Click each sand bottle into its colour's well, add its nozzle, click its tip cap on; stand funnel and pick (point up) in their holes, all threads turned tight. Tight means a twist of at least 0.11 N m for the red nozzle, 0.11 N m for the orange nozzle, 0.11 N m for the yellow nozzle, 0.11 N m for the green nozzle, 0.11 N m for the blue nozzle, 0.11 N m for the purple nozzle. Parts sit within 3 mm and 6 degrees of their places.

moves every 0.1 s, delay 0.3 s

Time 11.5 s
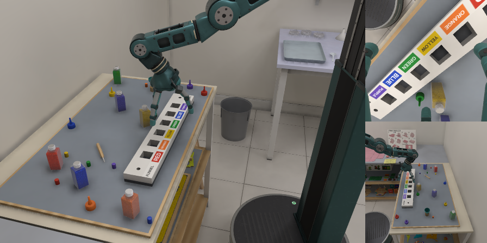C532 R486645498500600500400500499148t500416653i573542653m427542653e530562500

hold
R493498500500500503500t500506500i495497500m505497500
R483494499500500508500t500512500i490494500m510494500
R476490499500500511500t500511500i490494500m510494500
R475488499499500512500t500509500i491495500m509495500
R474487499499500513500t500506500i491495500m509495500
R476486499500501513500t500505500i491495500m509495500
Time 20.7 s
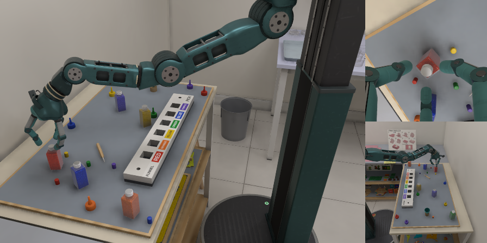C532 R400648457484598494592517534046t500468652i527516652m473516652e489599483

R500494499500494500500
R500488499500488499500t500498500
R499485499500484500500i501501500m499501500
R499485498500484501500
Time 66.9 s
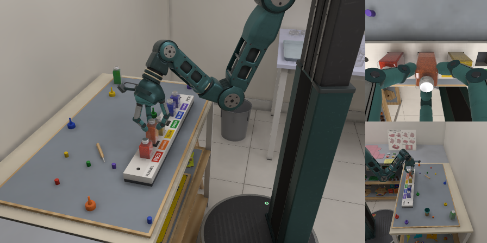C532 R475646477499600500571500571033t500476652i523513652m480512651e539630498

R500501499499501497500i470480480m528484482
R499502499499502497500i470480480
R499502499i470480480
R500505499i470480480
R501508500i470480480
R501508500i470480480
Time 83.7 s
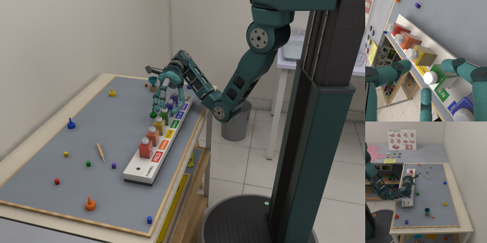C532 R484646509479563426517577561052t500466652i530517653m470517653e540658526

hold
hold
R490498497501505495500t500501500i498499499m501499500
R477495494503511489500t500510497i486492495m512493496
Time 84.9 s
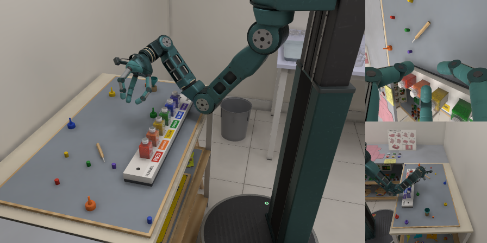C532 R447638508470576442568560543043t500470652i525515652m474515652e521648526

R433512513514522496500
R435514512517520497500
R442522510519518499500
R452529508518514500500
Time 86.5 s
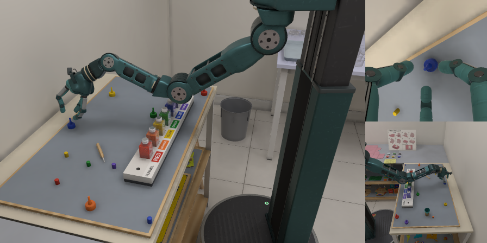C532 R397658516458590491588543520044t500469652i526515652m474515653e499632514

R492516499
R495512499
R498507499500500500500
hold
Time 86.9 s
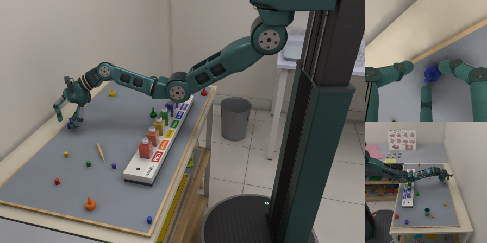C532 R393666515459591491588542520044t500469652i526515652m474515653e497630513

hold
Ri494497501m506497501
Ri495497501m505497501
hold
Ri500500501m500500501
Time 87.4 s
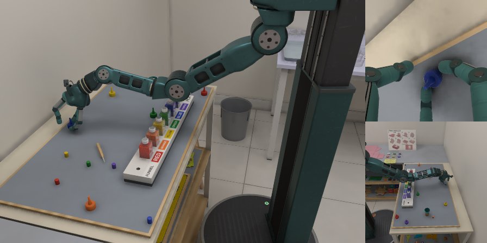C532 R393668514459591491588542520043t500469652i526515653m475515653e497629513

Ri503501501m497501501
Ri504501502m495501502
Ri505501502m494501502
hold
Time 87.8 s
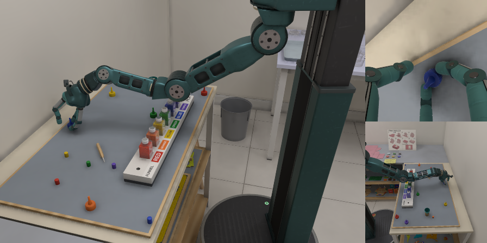C532 R393668514459591491588542520038t500469652i523513654m477513654e497629513

hold
Ri492495498m508495498
Ri493496500m506496500
hold
Ri497499500m503499500
R499502500m503499500
Ri497499499m503499500
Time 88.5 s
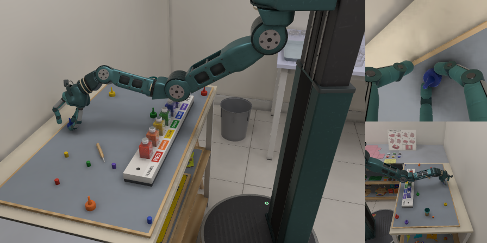C532 R393668514459591491588542520035t500469652i520512655m480512655e497629513

Ri497499500m503499500
Ri497499500m503499500
Ri497499499m502499499
Ri497499499
Ri497499499
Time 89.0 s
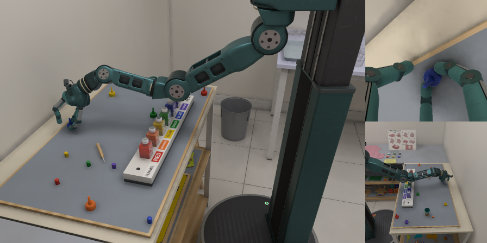C532 R393667514459591491588542520035t500469652i520512656m480512656e497629513

Ri497499499m502499500
R499501500i497500499
R500494500i497500499
R503484502498500500500i497499499m502499500
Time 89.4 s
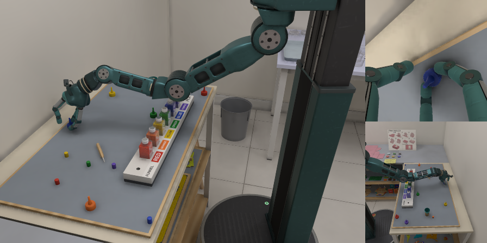C532 R393667514459591491588542520035t500469652i520512655m479512655e497629513

R514473510493499501500i497499499m503499499
R527467518488497502500i496499499m504498499
R538466520487495502500i496499500
R542467517488493502500i496499500m504498500
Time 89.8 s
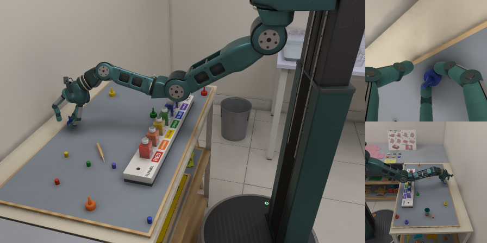C532 R395662515458590487588543519036t500469652i520512655m479512656e498630515

R545470513490492502500i496499500
R547473510493491503500i495499499
R550476507495491503500
R552478506497490502500
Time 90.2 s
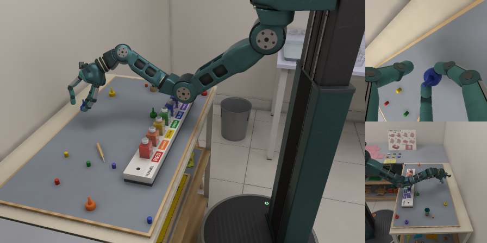C532 R411648522457585469585550518035t500469652i520512656m479512657e507637523

R553482504499490501500
R553485502501490501500
R554489501502490501500
R555491500503490501500
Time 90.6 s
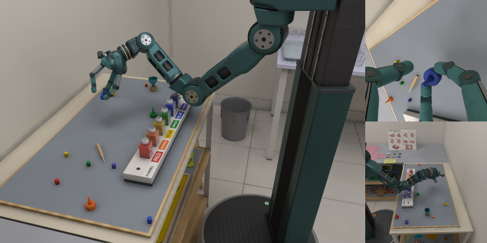C532 R432639525458582461580554527035t500469652i520511656m479512657e515643528

R556495499505490501500
R556498498507490500500
R555501497508490499500
R555503497509491499500
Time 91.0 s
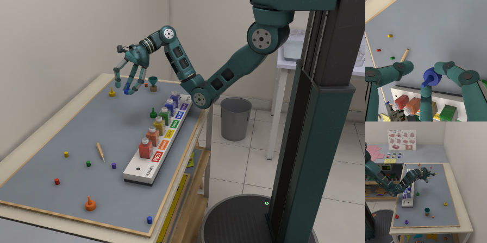C532 R455635525461583459574554540035t500469652i520511656m479512657e524648531

R554507497510492499500
R551510498511492498500
R535513498508494498500
R518514499504497498500
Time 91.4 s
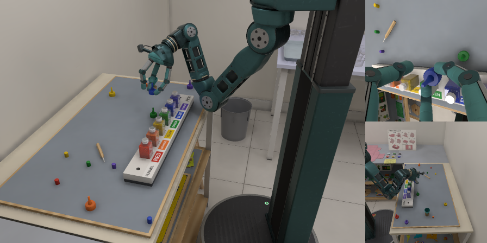C532 R477637524465588466568548555035t500469652i520511656m479512657e533653532

R505510500
R501504500
R500501500
hold
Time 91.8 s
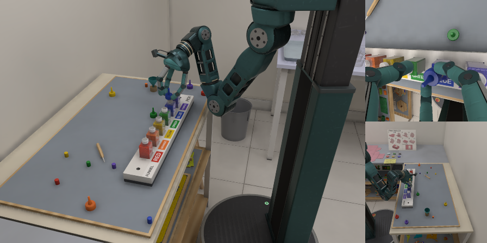C532 R487642523469591471566542562035t500469652i520511656m479512657e538656530

hold
R501500502496500500500
R502499504492500501500
R502500504493500501500
R501503502
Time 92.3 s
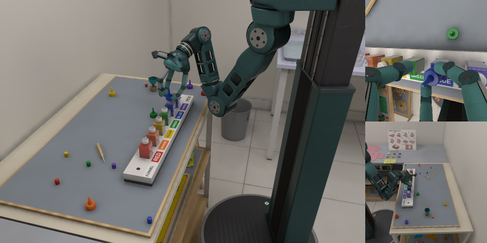C532 R487642524469590470566543561035t500469652i520511656m479512657e539656530

R500507500
R499509499500502500500
R500507500500514500500
R501503500500526500500
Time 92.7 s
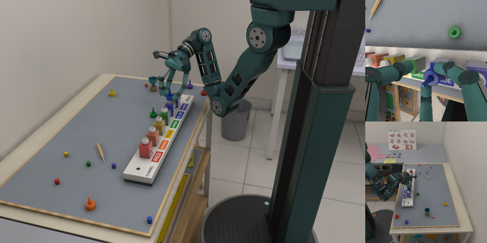C532 R488643524468588464566548558035t500469652i520511656m479512657e541657530

R501501500500521500500
R500500500500509500500
hold
hold
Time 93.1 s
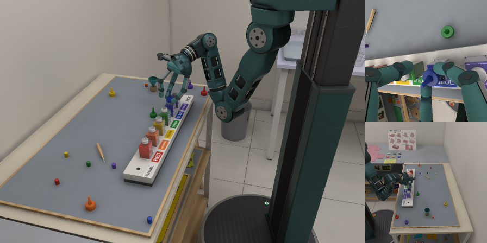C532 R487645525460588473578548540035t500469652i519511656m479512657e546660524

Ri507504500m495503500
Ri506504500m493504500
Rm493504500
Ri504503499m496502499
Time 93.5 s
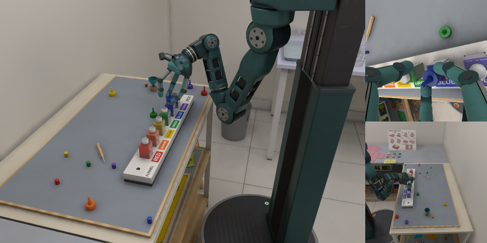C532 R487645525460588473579548539036t500469652i520512656m478513657e546660524

hold
Ri503502498m498501498
Ri501501498m499501498
Ri500500498
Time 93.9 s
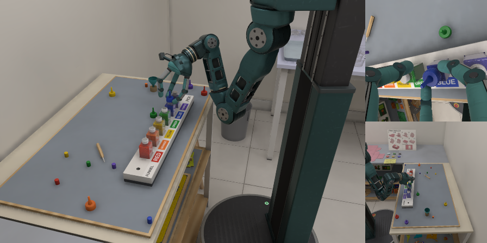C532 R487645525460588473579548539045t500469652i526515655m472516656e546660524

Rm501499498
Ri500500499
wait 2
R498490502i499500500m501499499
R495477505501500501500
R489460512505498503500
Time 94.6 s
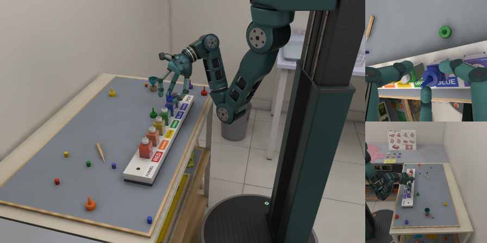C532 R487645525460588473579548539045t500469652i527515653m473516653e546660524

R481451520508497505500
R467456529505501503500
R454469535498507500500
R446479538494511497500
